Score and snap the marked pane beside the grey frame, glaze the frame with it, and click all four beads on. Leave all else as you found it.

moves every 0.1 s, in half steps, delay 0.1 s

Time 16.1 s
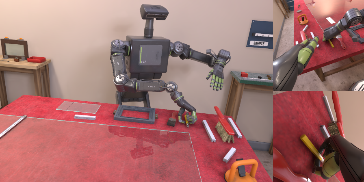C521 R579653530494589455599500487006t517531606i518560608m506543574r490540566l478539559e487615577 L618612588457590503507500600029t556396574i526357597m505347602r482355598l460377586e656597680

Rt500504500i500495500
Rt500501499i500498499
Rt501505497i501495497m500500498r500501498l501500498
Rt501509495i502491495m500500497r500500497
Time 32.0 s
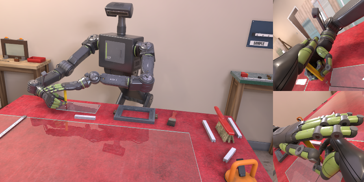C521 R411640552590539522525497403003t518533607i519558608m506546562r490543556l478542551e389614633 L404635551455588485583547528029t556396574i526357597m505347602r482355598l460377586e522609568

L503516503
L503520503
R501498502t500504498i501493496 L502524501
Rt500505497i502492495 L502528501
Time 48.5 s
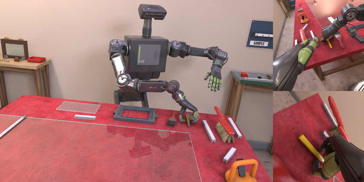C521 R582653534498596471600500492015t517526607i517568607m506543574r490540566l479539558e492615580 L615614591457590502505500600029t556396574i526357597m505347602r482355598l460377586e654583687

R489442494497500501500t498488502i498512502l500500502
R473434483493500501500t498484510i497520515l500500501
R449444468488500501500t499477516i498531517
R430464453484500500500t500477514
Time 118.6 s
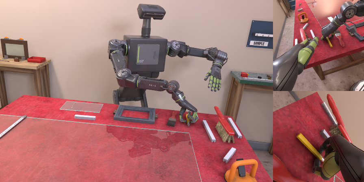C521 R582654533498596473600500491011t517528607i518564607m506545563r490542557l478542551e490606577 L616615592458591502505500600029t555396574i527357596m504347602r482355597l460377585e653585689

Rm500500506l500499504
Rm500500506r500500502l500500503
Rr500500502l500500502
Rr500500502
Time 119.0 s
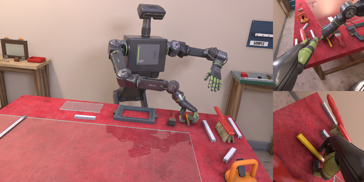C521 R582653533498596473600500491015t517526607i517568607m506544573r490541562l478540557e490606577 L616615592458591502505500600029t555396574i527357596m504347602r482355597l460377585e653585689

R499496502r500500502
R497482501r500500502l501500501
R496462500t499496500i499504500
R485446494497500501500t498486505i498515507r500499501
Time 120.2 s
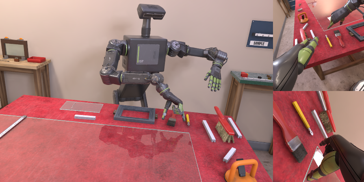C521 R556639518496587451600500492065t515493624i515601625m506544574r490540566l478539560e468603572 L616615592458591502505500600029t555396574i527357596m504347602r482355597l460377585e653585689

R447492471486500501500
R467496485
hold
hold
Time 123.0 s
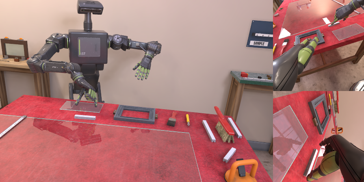C521 R436638546496582443600500493065t515492624i515601625m506544574r490540566l478539560e347602605 L505615626458591501504500600029t555396574i527357596m504347602r482355597l460377585e541585723

R502498501 B485477500
B490484500
B494492500
hold
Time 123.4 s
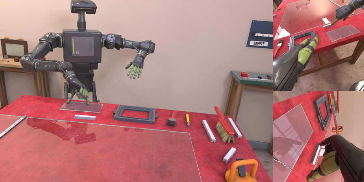C521 R427638548496582443600500493065t515492624i515601625m506544574r490540566l478539560e339602608 L496615628458591501504500600029t555396574i527357596m504347602r482355597l460377585e533585725

hold
hold
hold
hold
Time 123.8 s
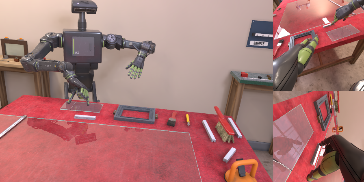C521 R428638548495582443600501493065t515492624i515601625m506544574r490540566l478539560e339602608 L498615628458591501504500600029t555396574i527357596m504347602r482355597l460377585e533585726

R493532501499504497500
R494564499499506497500
R496562500
R498536499
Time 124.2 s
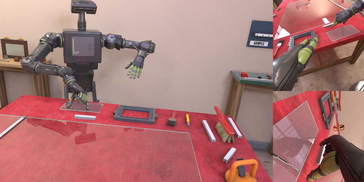C521 R427648548494582443599500490065t515492624i515601625m506544574r490540566l478539560e339607610 L497615628458591501504500600029t555396574i527357596m504347602r482355597l460377585e533585726

R499516502
hold
Rt501501500
hold
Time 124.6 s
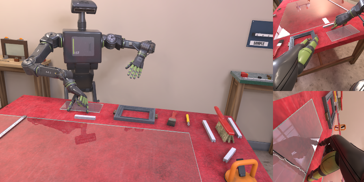C521 R427650548494582443599500490065t514492624i515601625m506544574r490540566l478539560e339608610 L497615629458591501504500600029t555396574i527357596m504347602r482355597l460377585e533585726

hold
R498500508
R498500515
R500500530t503501501i501500500
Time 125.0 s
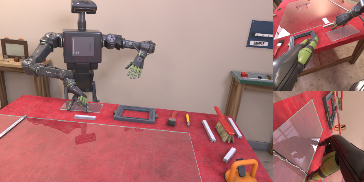C521 R427650549494582443599500490065t513492624i514601625m506544574r490540566l478539560e339609610 L497615629458591501504500600029t555396574i527357596m504347602r482355597l460377585e533585726

R501500539
R500500546t504501501
R500500546
R500500546t504501500
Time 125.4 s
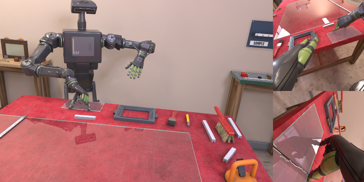C521 R428650558494582442599500490065t513492624i515601625m506544574r490540566l478539560e336611612 L497615629458591501504500600029t555396574i527357596m504347602r482355597l460377585e533585726

R500500546
R500500546t505501500
R499498543
R499488531
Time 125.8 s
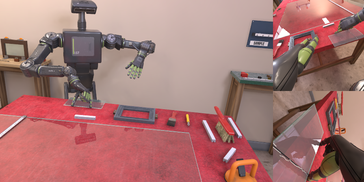C521 R429650567494582442599500490065t514493624i515601625m506544574r490540566l478539560e335613613 L497615629458591501504500600029t555396574i527357596m504347602r482355597l460377585e533585726

R498474515t505500501
R498450503e501472487
R498430503t499499500
R497428505t496500500
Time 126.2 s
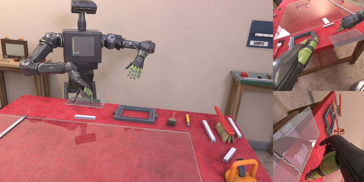C521 R429641569494582443599500490065t519493625i515601625m506544574r490540566l478539560e334609611 L497615628458591501504500600029t555396574i527357596m504347602r482355597l460377585e533585726

R498442508
R499466506
hold
hold
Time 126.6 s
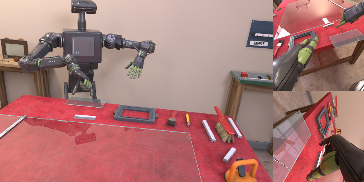C521 R429633570494582443599500490065t515493625i515601625m506544574r490540566l478539560e335605610 L497615629458591501504500600029t555396574i527357596m504347602r482355597l460377585e533585726

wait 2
R497496501 Li500500501
Lt510507504i499504506m500502503r500501501
Lt523532520i497514515m500511510r501506506l501501502
Lt515561538i496529523m500524517r503517515l503506507
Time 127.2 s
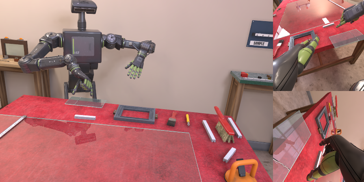C521 R429633570494582443599500490065t515493625i515601625m506544574r490540566l478539560e335605610 L497615629458591501504500600034t566405580i525361603m504350606r483357599l460377585e533585726

Lt482585545i496530520m500537519r504523518l507512512
Lt441585531i497520511m500532512r504528516l509514513
Lt445559512i498512505m500521506r502518509l507509508
Lt470528499m500510501r501513505
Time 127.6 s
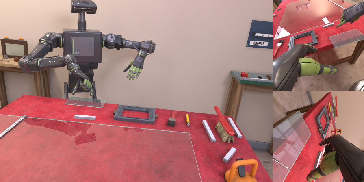C521 R429633570494582443599500490065t515493625i515601625m506544574r490540566l478539560e335605610 L497615629458591501504500600089t537493626i521390622m504387624r487384618l469390598e533585726

Lt493512497i500504502r500506502l502504503
Lt495505499i500501501m500502500
Rm500500501
Rt500499500i501501500m499500512r500499505l501500501 Ll501500500
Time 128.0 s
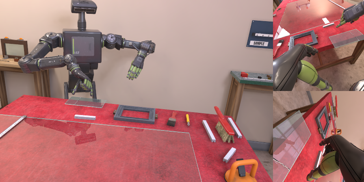C521 R429633570494582443599500490065t515493625i515601625m506544574r490540566l478539560e335605610 L497615629458591501504500600096t517512623i521395624m504394625r487392621l471395602e533585726

Rt500497499i503503500m498513534r499502525l502497513 Lt498500500
Rt500496499i505504499m498543547r497527550l499509537
Rt500496499m499558537r497556549l493541546
Rm500548516r499557528l492565528
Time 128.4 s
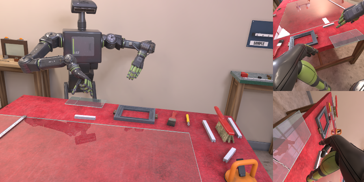C521 R429633570494582443599500490081t515490624i519603625m504569619r488551607l479540587e335605610 L497615629458591501504500600096t515512623i521395624m504394625r487392621l472395602e533585726

Rm500525502r500536507l492553506
Rm500509499r500517498l499524495
Rr500510498l500509495
hold
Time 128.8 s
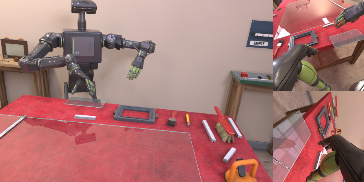C521 R429633570494582443599500490096t515488623i520602625m504606626r487604622l472599605e335605610 L497615629458591501504500600096t515512623i521395624m504394625r487392621l472395602e533585726

Rl500506497
hold
Rt500502501i501501500m500499500r500498500l500501500 Lt500498500i500501500m500502500r500502500l500501501
R498498503496498503500t500516501i501490500m500488500r500487500l500491505 L492498498499506493500t500484501i500512501m500513500r500513500l500509505
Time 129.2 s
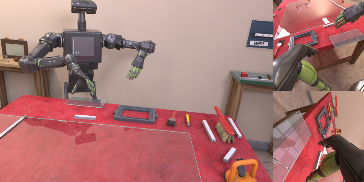C521 R429633570494582443599500490096t515488623i521602625m504606625r488607621l472604603e335605610 L497615629458591501504500600096t515512623i521395625m504394625r487393621l472395602e533585726

R495496509492494507500t500511501i500490500l500492504 L482496495496516482500t500484501
R491496516487488511500t500512501i500490500m500489500r500488500l500493503 L473496492493528471500t500485500i500510499m500512500r500512500l500508504
R488496521482482515500t500506500i500491499m500488500r500488500l501493503 L463496489493538464500t500487500i500509499m500512500r500513500l501510503
R487496523479480518500i500489500m500488500r500488500l501485502 L457496487491542458500t500486500i500511500m500512500r500513500l501511503
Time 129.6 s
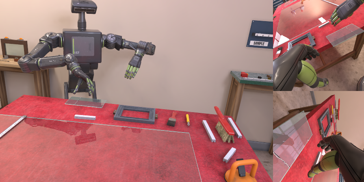C521 R428632572493576435600508498071t515504626i521589626m504591626r488590621l472593608e334604609 L493615627477597504523502597067t515492624i521411625m504410625r487410621l472407608e533590718

R485496524477480517500t500502498i500490500m500488500r500488500l500483502 L457498487490544456500t500485500i500513500m500512500r500512500l500512501
R486496524477480517500t500509500i500488500m500488500r500488500l500488500 L458500488491546458500t500488500i500512500m500512500r500512500l500513500
R486496524477480517500t500512500i500488500m500488500r500488500l500490500 L460500489491548458500t500491500i500512500m500512500r500512500l500511500
R486498524476482519500t500511500i500487500m500488500r500488500l500491500 L459502491491548458500t500493500i500512500m500512500r500512500l500512500
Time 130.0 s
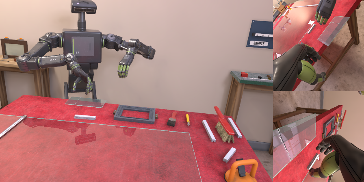C521 R426631576494564423598520509053t515509625i521576626m504577626r488576622l473577609e332603609 L486616624505600500551498586039t515478624i521424625m505424625r487424621l473422609e532593707

R485500526478482520500t500510500i500494500m500494500r500495500l500496500 L459504491490546460500t500499500i500502500m499500500r500505500l500505500
R487500527479482518500t500511500i500496500m500494500r500496500l500497500 L461506492489546462500t501492498i500504499m500502499r500504500l500505500
R485498526477482517500t500504500i500498500m500499500 L461506492489548462500t500499500i500502500m500501500
R484500528476484519500t500504499i500495499m500496499 L461508492489548462500t500493498i500507499m500505499
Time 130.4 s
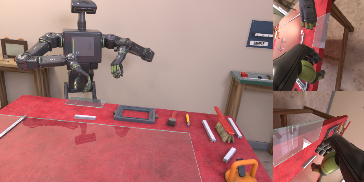C521 R423631581497550413592536518030t515522625i521567626m504567626r488567622l472570609e330601609 L479617622532593484575485564025t516471623i521432625m504430625r487433621l472431609e529595696

R483500527475484520500t500505500i500499500m500499500 L463510493489548462500t499502501i500501500m500503500
R484502528475484520500t500508498i500497499m500497499 L464510494489548462500t500496500i500502500m500501500
R484502528475486520500t501515497i500494498m500496499 L466512495489548462500t501490498i500504499m500502500
R483504530475488520500t500501500i500502500m500501500 L466514495489548462500t500498500i500502500m500501500
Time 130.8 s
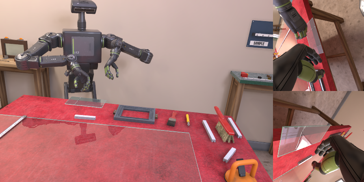C521 R420631587502530405581556520017t515531623i521562624m504564625r488566622l472569610e330601609 L471619619549577459586462533016t515467623i521437625m504434625r487434621l472432609e525597685

R483504531477490521500m500502501 L467516493488548464500t500505501i500498500
R483506531477492524500e519498495 L469516494488550464500i500496501
R485506531476492526500e524498493 L471518495486550463500
R485506531478494527500e531502494 L471520495486548463500
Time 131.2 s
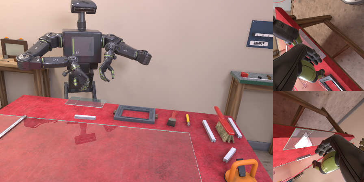C521 R417632594505514401567573514022t515529624i521566625m504566626r488566622l472569610e333601608 L464622616548557433580440507021t515471624i521435625m504435625r487434621l472432609e522598681

R483508531480498528500e535504494 L469522494485548464500
R483510531482500529500 L470522492485548464500
R483510534483500530500 L472524493484548463500
R484512532487502532500 L473526494482546463500
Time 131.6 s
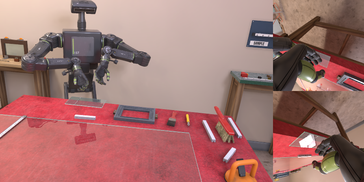C521 R414633600505504400552585506022t515529624i521566625m504566626r488566622l472569610e339601607 L458626614536538415562422491022t515471624i521434625m504435625r487434621l472432609e521600679

R483512531489502533500 L474528493482546463500
R483512530492504535500 L474528490482546463500
R487514532497504535500e579462494 L474530490482546463500
R485514531499506534500e605406485 L474532490480546462500
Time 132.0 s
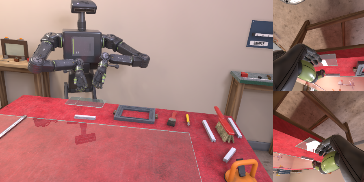C521 R411637608504499400525597500022t515529624i521566625m504566626r488566622l472569610e354601606 L451633611508515402530405488022t515471624i521434625m504435625r487434621l472432609e520603680

R484512525499508534500e606402495 L475534491477544462500
R484512521500508530500e579436505 L479530493480540466500
R487508516501508523500e553470511 L483522493485532473500
R490504510503506515500e527484506 L487512495491520483500
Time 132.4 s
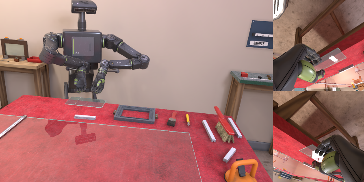C521 R408639612500498400505600498022t515529624i521566625m504566626r488566622l472569610e370587606 L446639609484502401505400497022t515471624i521434625m504435625r487434621l472432609e520605681

hold
hold
hold
hold
hold
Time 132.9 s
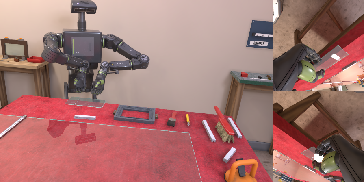C521 R408640613498500400500600500022t515529624i521566625m504566626r488566622l472569610e373585607 L445640609478501402500400499022t515471624i521434625m504435625r487434621l472432609e520605681

hold
R500500500 L500498500
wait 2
R499502502 L498502499
R498518495500498500500 L497518494498500499500
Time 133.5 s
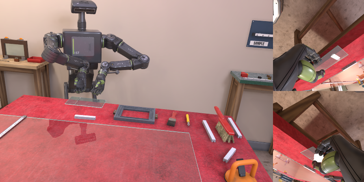C521 R408640613498500400500600500022t515529624i521566625m504566626r488566622l472569610e374585607 L445640609478501402500400499022t515471624i521434625m504435625r487434621l472432609e520605681

R500536484 L493536484
R500548470500498500500 L492552473498498499500e482522483
R500552463500498500500 L493554464e478522478
R499536461500498500500 L492536461
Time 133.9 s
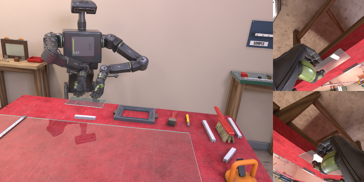C521 R408647609499500400500600500022t515529624i521566625m504566626r488566622l472569610e372588607 L444647605479499402500400501022t515471624i521434625m504435625r487434621l472432609e518608680

R498514462e470504492 L492514461
R500500463e460504489 L491502463
R499498465e457508490 L490498465
R499498472e467508493 L490498472
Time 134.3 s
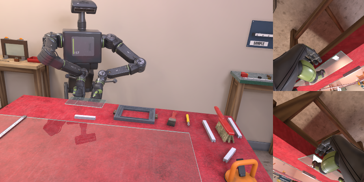C521 R408652599500500400500600500022t515529624i521566625m504566626r488566622l472569610e365590605 L442652595479499402500400501022t515471624i521434625m504435625r487434621l472432609e513610674

R500498479e477508496 L496498479
Re483508497 L499498490
R499498497 L499496497
hold
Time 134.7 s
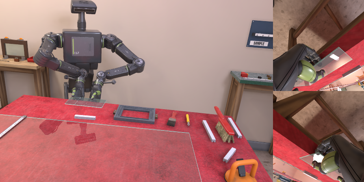C521 R408652595500500400500600500022t515529624i521566625m504566626r488566622l472569610e361591605 L441653591479500402500400501022t515471624i521434625m504435625r487434621l472432609e512610672

hold
Rt500504500i500496500m500494499r500495500l500494500 Lt500495500i500505500m500504501r500505500l500505500
hold
Rt500504500i500495500m500495500r500495500l500494500 Li500505500m500504500r500505500l500505500
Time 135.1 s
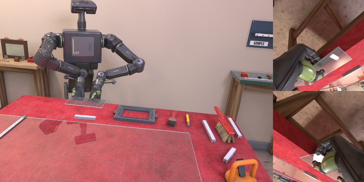C521 R408652595500500400500600500016t515531624i521563625m504561625r488563622l472564610e361592605 L441652591479499402500400501015t515468624i521438625m504437626r487437622l472436609e512610672

Rt500503500i500495500m500496500r500495500l500494500 Lt500496500i500505500m500506500r500505500l500505500
Rt500503500i500495500m500496500r500495500l500494500 Li500505500r500505500l500505500
Rt500503500i500495500m500495500r500495500l500494500 Lt500497500i500505500m500505500r500505500l500506500
Rt500504500i500495500m500496500r500495500l500494500 Lt499496500i500505500m500506500r500505500l500506500
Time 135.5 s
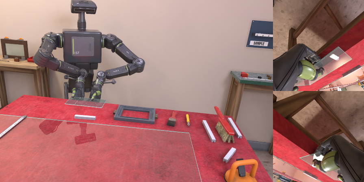C521 R408652595500500400500600500007t515535624i521557625m504557625r488557622l472557610e361592605 L441652591479499402500400501006t516464624i521444625m504443626r487443622l472442609e512610672

Rt500504500i500495500m500495500r500495500 Li500505500m500506500r500505500l500505500
Rt500504500i500495500m499500500r500495500 Lt500499500i500502500m500500499r500506500l500505500
Rt500504500i500496500m500501500r500500499 Lt502485495i500507497m500502498
Rt501510497i499494498m500497499r500497499l501498499 Lt505465481i499517490m500507494
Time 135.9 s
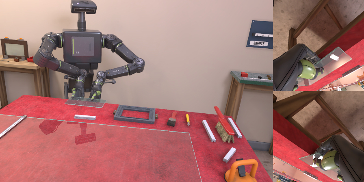C521 R408652595500500400500600500001t515538624i521553626m504554625r487553622l472553610e361592605 L441652591479499402500400501001t515464625i521448626m504447625r487448622l472448610e512610672

Rt504531484i498482491m501490495r501494497l501497499 Lt509450463i498526483m501513492r502509496
Rt508546467i497472483m501484492r501492497l501496499 Lt509450462i498527483m501513493r502510495l501502499
Rt509550461i497469480m501484491r502491496 Li498528483m501514493r502511495l502504498
Rm501484491l501496499
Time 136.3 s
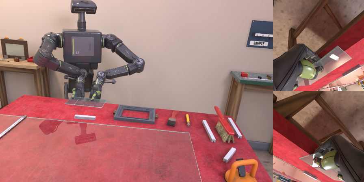C521 R408652595500500400499600500000t516541623i522552625m504552625r488553622l472552610e361592605 L441652591479499402499400501000t516460623i521449624m505449624r487449622l472449609e512610672

Ri496469481
R499496502499500497500l502495498
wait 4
R497482501 L499484502
R497466501 L499470502
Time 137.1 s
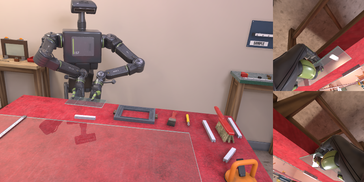C521 R408652595500500400499600500000t516541623i521552625m504552625r488553622l472552610e362592605 L441652591479499402499400501000t516460623i521449624m505449624r487450622l472450609e512610671

R499460502 L499462502
R499464502 L500462500r502510495l500501500
R499476502499500490500 L500474500501500507500
R499490502498500483500 L500488500500498516500
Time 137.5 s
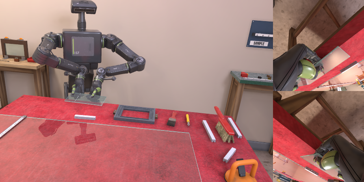C521 R408644595500500400500600500000t516540623i521551625m504552625r488552622l472551609e360587604 L441645591479500402500400500000t516460623i521449624m505449624r487450622l473451608e513606671

R497498501499500481500 L499496502501498519500r503511494
R498498503500500479500 L499498502501500519500
R498498503498500478500 L499498502500500521500t509450462i498526484l500501500
R499498502498500478500t510551461i497472483l503495498 L499498502502500522500
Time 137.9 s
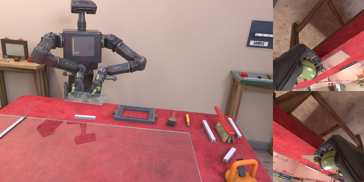C521 R408644595500499400512599499000t515539624i521549625m504552625r488553622l471553610e356588604 L441644591479498402511401499000t515462624i521451624m505449624r487449622l472449609e515606674

R499498502498500478500 L498498499502498522500i498524486
R499498502498500478500t511552460i497475484m501485492 L498498499502498522500
R499498502497502477500e487506499 L499498502502498522500i498522487m500512493r502513493
R498498503497502476500i498477485 L499498502502498522500
